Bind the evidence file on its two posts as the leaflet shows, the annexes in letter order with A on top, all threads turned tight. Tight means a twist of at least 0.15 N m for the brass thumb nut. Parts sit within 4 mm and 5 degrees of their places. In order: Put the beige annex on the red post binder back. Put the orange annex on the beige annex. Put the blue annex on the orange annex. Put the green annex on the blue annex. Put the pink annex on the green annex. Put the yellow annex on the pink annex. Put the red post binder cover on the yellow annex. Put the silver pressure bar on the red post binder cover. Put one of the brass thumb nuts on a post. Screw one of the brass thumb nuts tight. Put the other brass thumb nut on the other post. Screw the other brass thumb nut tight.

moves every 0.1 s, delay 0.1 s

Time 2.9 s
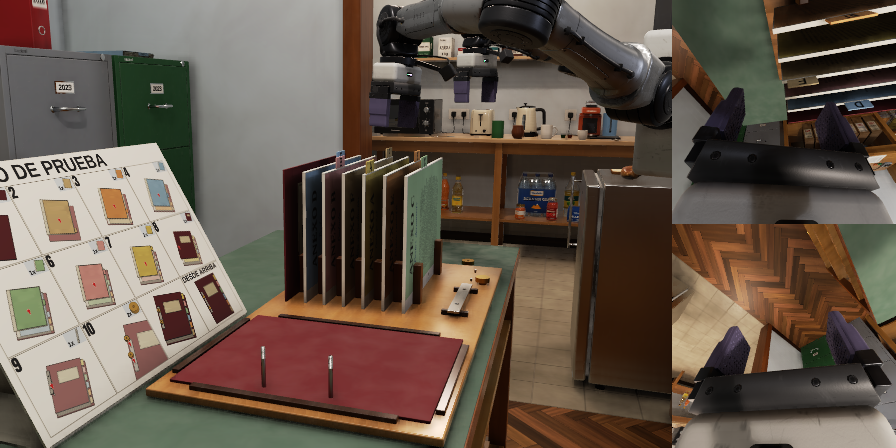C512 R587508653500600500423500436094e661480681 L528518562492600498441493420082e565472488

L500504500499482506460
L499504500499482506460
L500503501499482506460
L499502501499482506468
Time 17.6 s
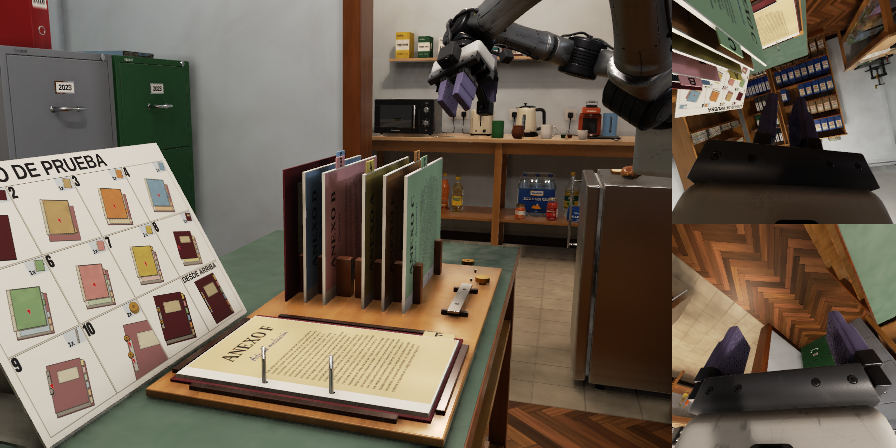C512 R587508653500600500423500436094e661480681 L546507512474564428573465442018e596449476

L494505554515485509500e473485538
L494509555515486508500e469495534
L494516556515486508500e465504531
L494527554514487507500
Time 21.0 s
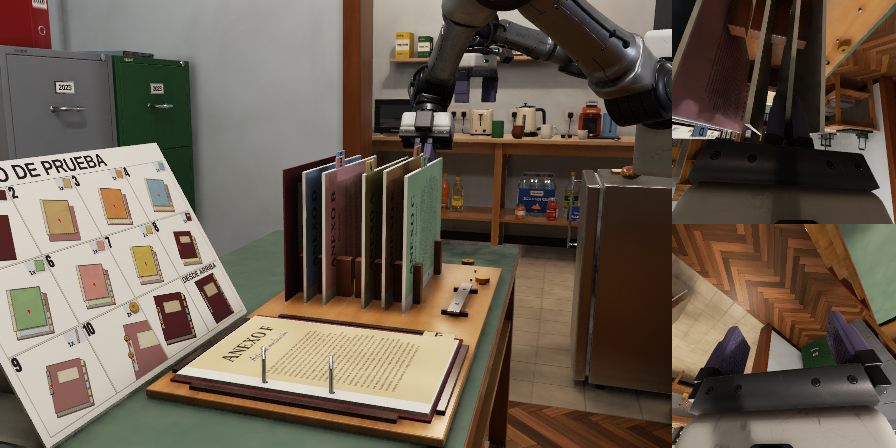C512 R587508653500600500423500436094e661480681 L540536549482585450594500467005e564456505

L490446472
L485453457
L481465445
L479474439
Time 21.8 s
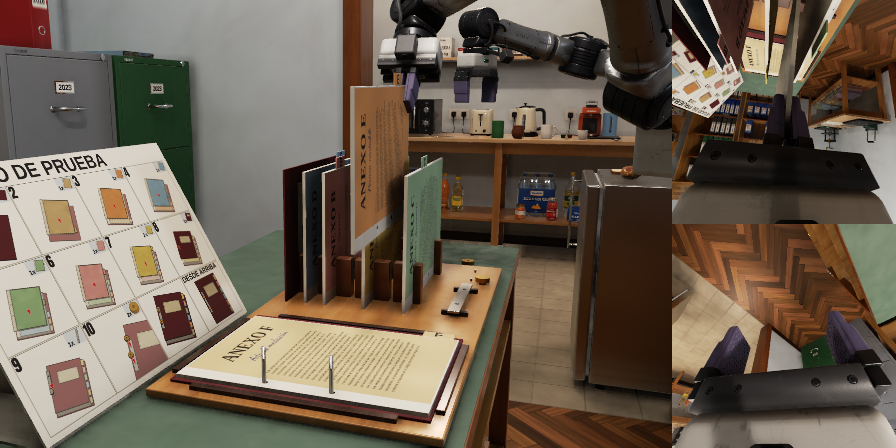C512 R587508653500600500423500436094e661480681 L526507509482585450594500467005e592447481

L478476437
L479477437497500501500
L481478437495502500500
L489483440490507497500
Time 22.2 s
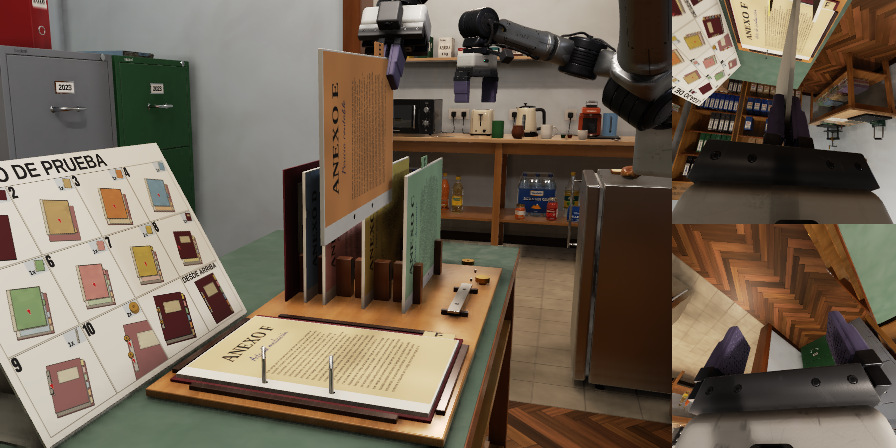C512 R587508653500600500423500436094e661480681 L517498482482584450594500466005e600449475

L498488446485512494500
L506495458482515492500
L511499469482516491500e516501492
L513501475481517491500e518506488
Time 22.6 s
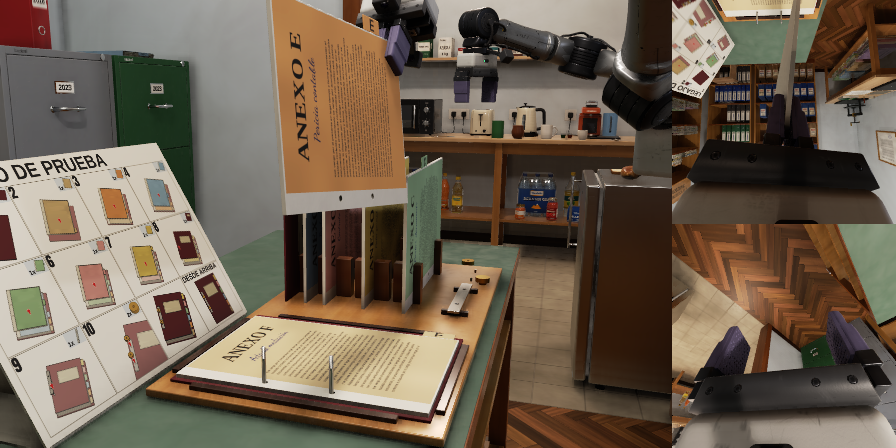C512 R587508653500600500423500436094e661480681 L517495461479575437586483451005e605448472

L513502477482517491500e518510486
L513504477482516491500e519509488
L512506479482515491500e518510488
L510510482482516491500e516506491
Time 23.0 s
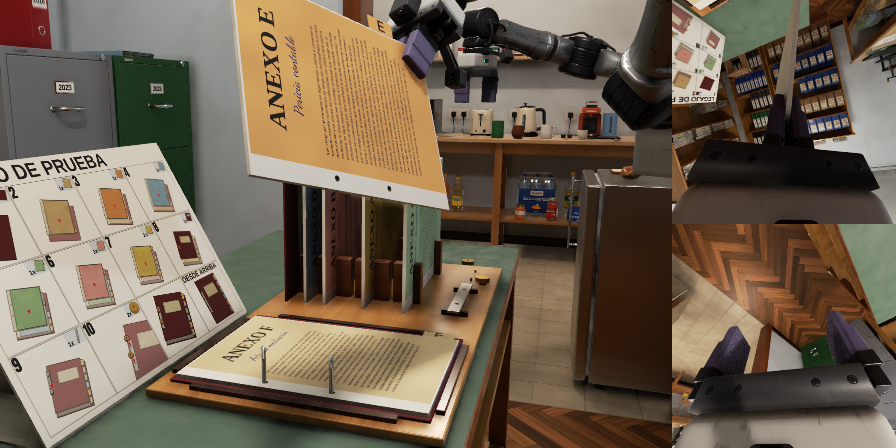C512 R587508653500600500423500436094e661480681 L523496451471560426568458440005e613452467

L509514485483516491500e514500496
L508520488483515491500
L507525491483515491500
L505530495483516491500
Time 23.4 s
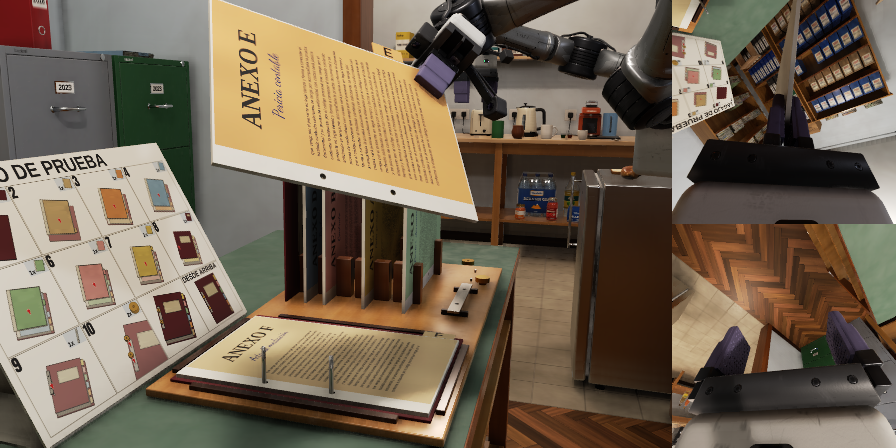C512 R587508653500600500423500436094e661480681 L526504445459545421546435440005e619453464

L503533497483516491500
L502537500483516491500
L501539501482516492500e482506501
L502539501482516492500e479507502
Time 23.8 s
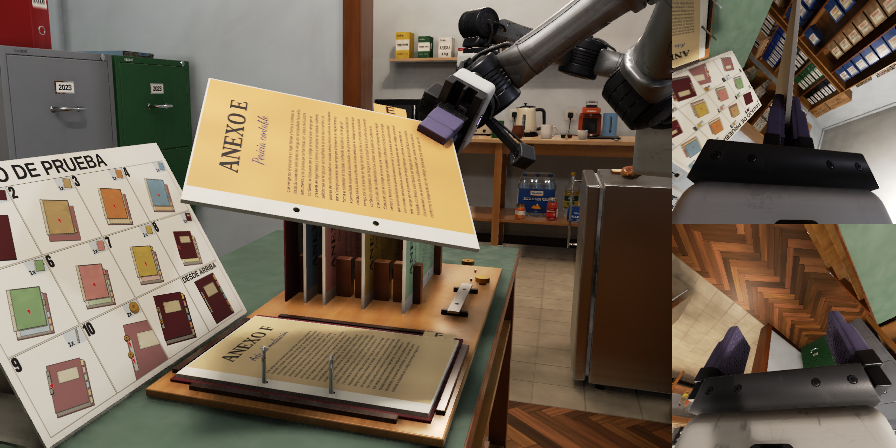C512 R587508653500600500423500436094e661480681 L528519444445532423521416450005e617455464

L502539501483515491500
L502539501483515491500
L502540501483515492500
L502545502484515492500
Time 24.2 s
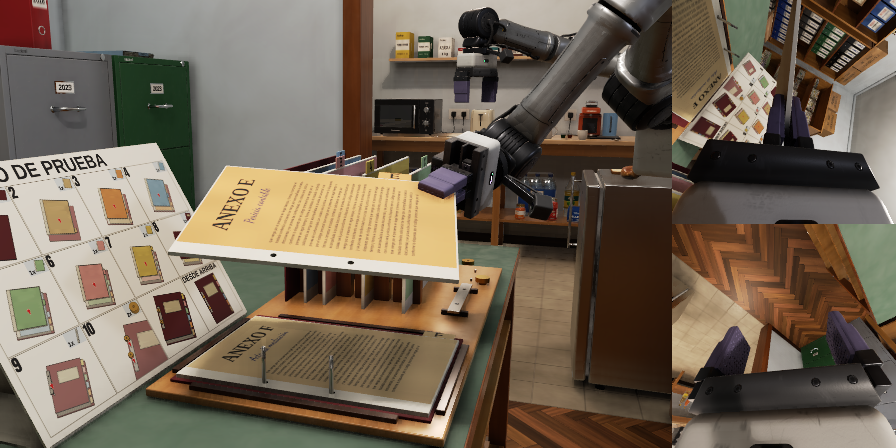C512 R587508653500600500423500436094e661480681 L528536445430521431500404471005e609459464

L501549502485513492500
L500544501490509495500
L500534500495504498500
L500521500
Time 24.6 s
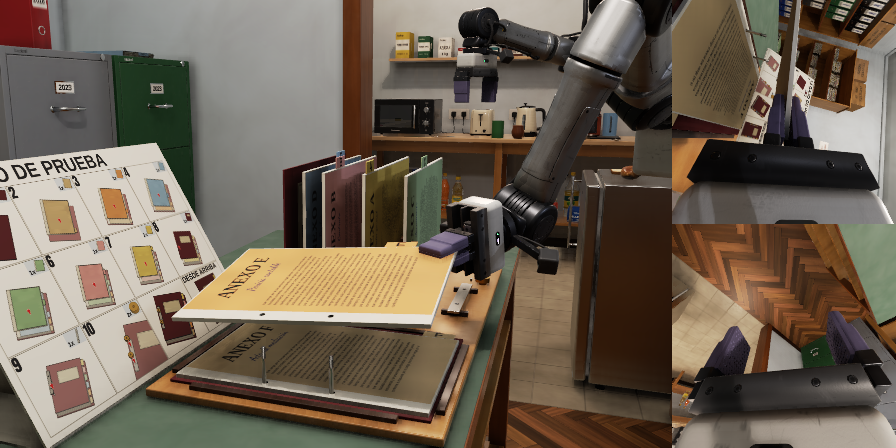C512 R587508653500600500423500436094e661480681 L529555446421517441487402489005e596470464

L500511500499500501500
L500505500
hold
hold
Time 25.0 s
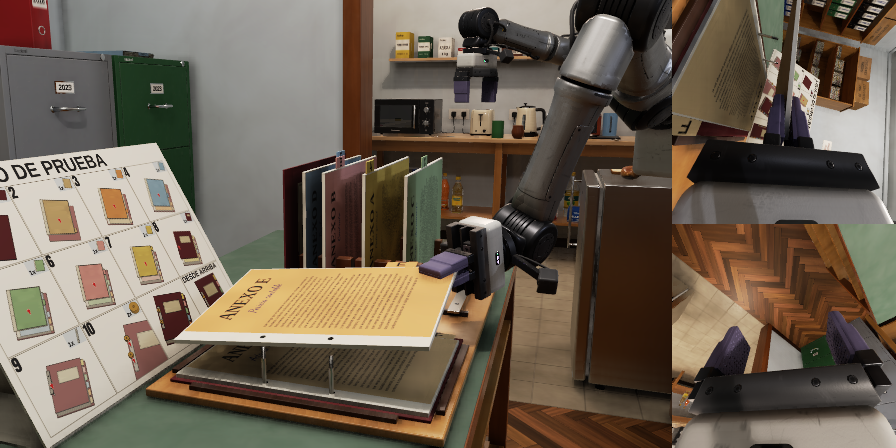C512 R587508653500600500423500436094e661480681 L529560446421517441486401490005e592475464

L499499499500500502500
hold
L500499500
hold
L500501500499500502500
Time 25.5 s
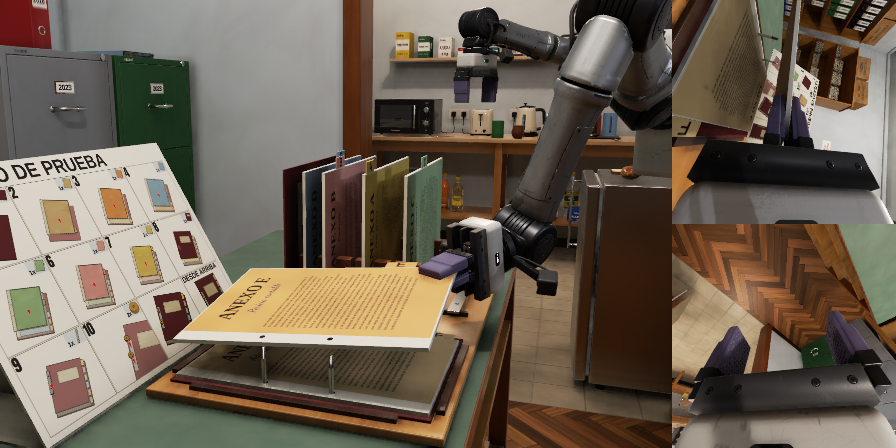C512 R587508653500600500423500436094e661480681 L529560445421517441487401490005e592475464

L500502499
L500502500
L500501500
L500504500
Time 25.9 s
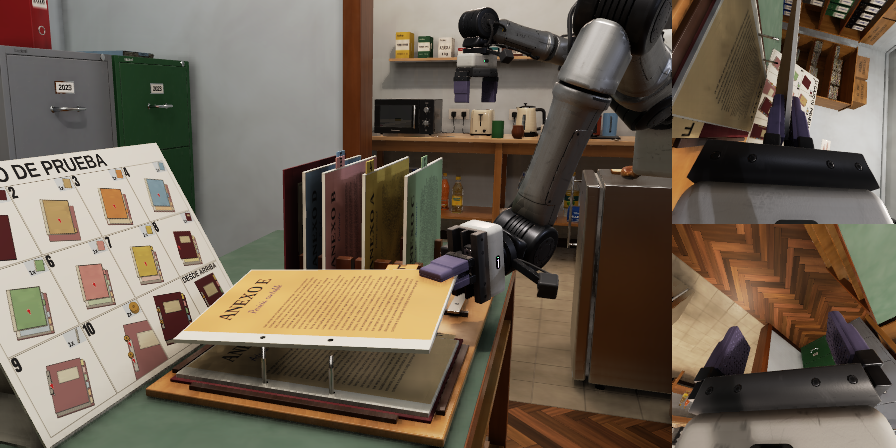C512 R587508653500600500423500436094e661480681 L529561445421516441488401491005e591476464

L500508499
L500512500
L500514500
L499515500
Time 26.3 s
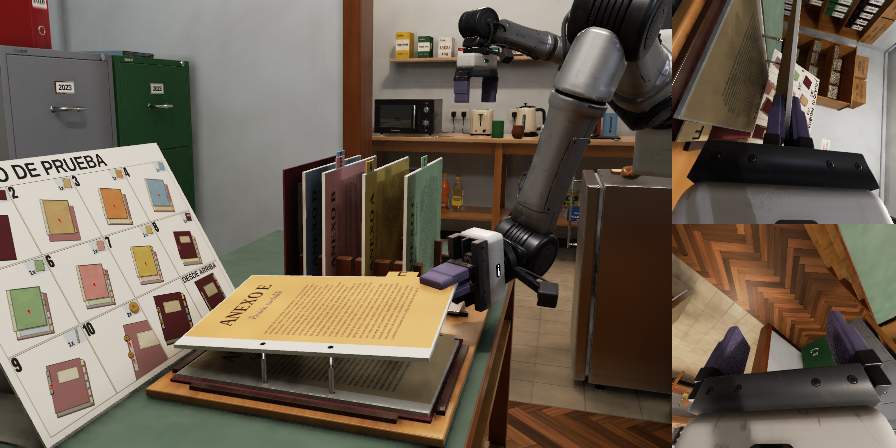C512 R587508653500600500423500436094e661480681 L529564445420514441489401491005e589479464

L499513499500500501500
L499507499
hold
hold
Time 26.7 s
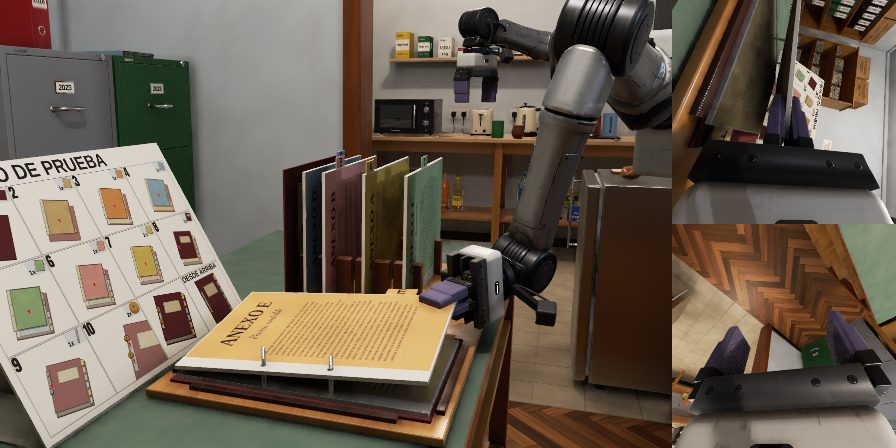C512 R587508653500600500423500436094e661480681 L529570445421515441488401491005e586483465

hold
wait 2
L500499499
L500499498
hold
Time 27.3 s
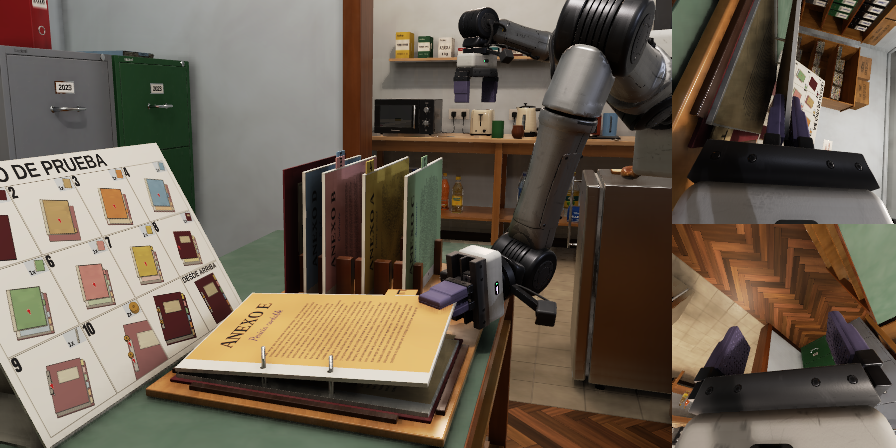C512 R587508653500600500423500436094e661480681 L529570445421516441488401490005e586483465

hold
hold
L499499499500500500511
hold
L499499499
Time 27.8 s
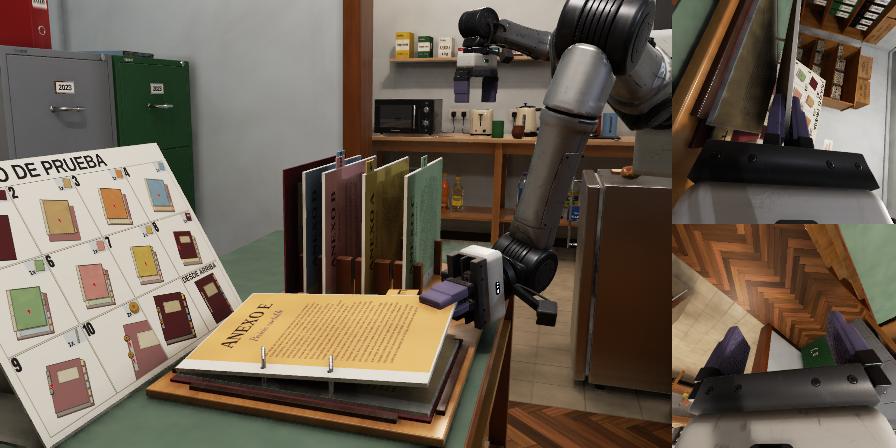C512 R587508653500600500423500436094e661480681 L529569445420516442487401490005e586483465

hold
hold
hold
L501500501500499501540
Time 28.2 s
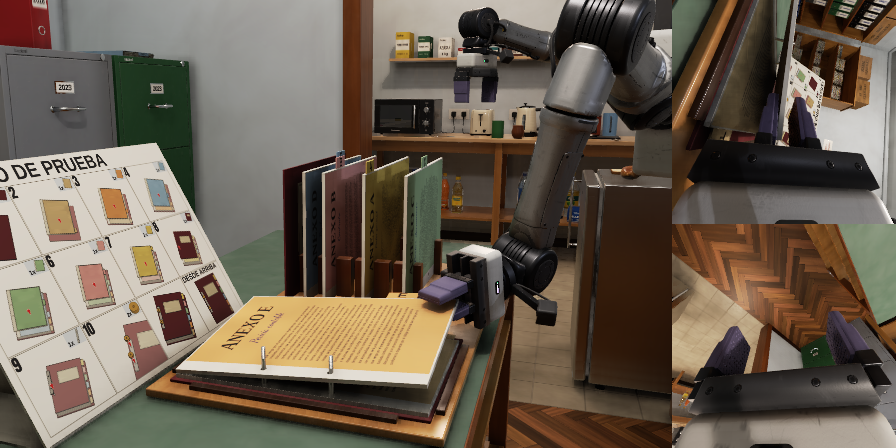C512 R587508653500600500423500436094e661480681 L529569445420516442487401490016e586483465

L503500502500500501540
L505500504500500500540
L507500506500500500536
L509500508
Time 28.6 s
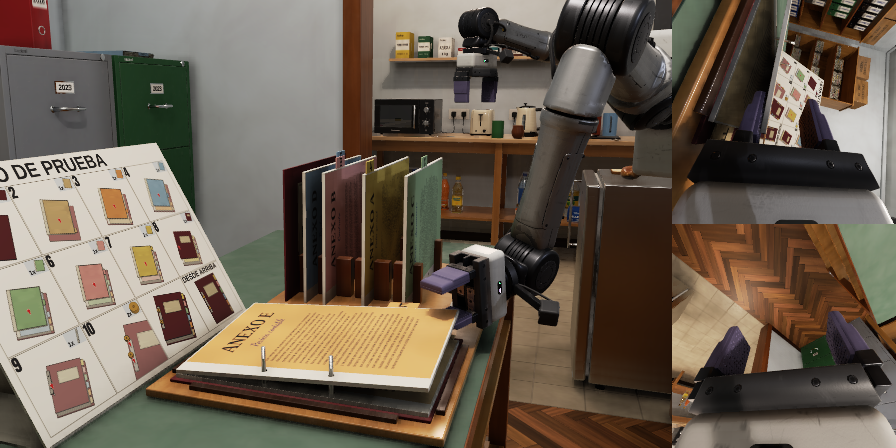C512 R587508653500600500423500436094e661480681 L531569446421515441488401490047e586483465

L512500509
L518500514
L527499521
L530486523503497501500
